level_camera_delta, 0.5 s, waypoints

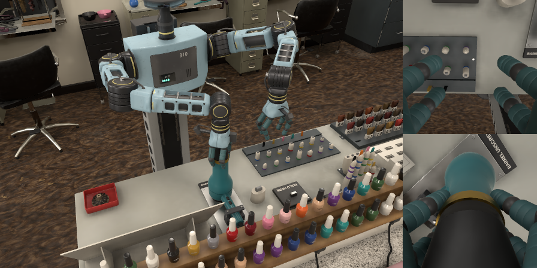R 40 738 816, 0 100 0, 32 0 95, 36, tips 19 -25 130, 19 27 130, -19 27 130, -19 -26 130. L 234 694 910, 0 100 0, -94 0 -35, 52, tips 19 34 131, 19 -34 131, -19 -34 131, -19 34 131. Base. Camera 929, -2 61 79, 100 4 0

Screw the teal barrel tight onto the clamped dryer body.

R500495500500563500502t500498500i500502500m500502500r500498500 L501500501499500501501t500500500i500499500 B500500500
